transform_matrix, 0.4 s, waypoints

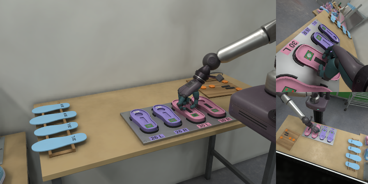R 404 146 25, 0 0 -100, 2 100 0, 13, tips 17 27 107, 18 66 108, 6 44 68, -10 41 60, -22 40 55. Base. Camera -457 739 555, 85 -35 -40, -38 -92 -1
matrix: -1.000 0.019 0.002 0.404 0.019 1.000 -0.002 0.146 -0.002 -0.002 -1.000 0.025; gripper: 0.013; thumb: 0.017 0.027 0.107; index: 0.018 0.066 0.108; middle: 0.006 0.044 0.068; ring: -0.010 0.041 0.060; little: -0.022 0.040 0.055
base: 0.000 0.000 0.000

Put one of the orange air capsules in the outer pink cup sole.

matrix: -0.995 0.101 0.001 0.422 0.101 0.995 -0.003 0.085 -0.001 -0.003 -1.000 0.055; gripper: 0.024; thumb: 0.016 0.020 0.108; index: 0.016 0.074 0.107; middle: 0.006 0.044 0.073; ring: -0.010 0.041 0.063; little: -0.022 0.040 0.058
base: -0.001 0.000 0.000
